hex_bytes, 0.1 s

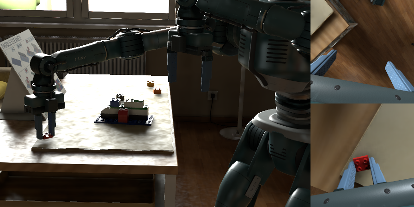R -316 486 1470, -1 100 1, 72 0 70, 31. L 85 266 1225, 0 100 0, 61 0 -79, 110. Base. Camera 520, 1 25 97, 100 -2 0

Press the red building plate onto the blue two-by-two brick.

805803789800800800FF7800800800800800800000800800800
